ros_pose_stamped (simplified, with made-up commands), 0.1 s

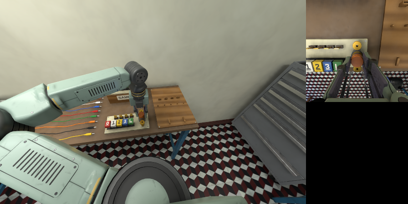R 575 15 68, 0 0 -100, 1 -100 0, 31. Base. Head -7 47. Camera 235 -9 515, 68 -8 -73, -12 -99 0
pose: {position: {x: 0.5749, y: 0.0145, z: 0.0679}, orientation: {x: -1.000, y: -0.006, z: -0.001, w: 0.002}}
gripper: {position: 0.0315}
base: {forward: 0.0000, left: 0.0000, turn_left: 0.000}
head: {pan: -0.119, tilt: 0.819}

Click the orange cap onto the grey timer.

pose: {position: {x: 0.5743, y: 0.0150, z: 0.0620}, orientation: {x: -1.000, y: -0.007, z: -0.001, w: 0.002}}
gripper: {position: 0.0218}
base: {forward: -0.0001, left: -0.0001, turn_left: 0.000}
head: {pan: -0.119, tilt: 0.817}
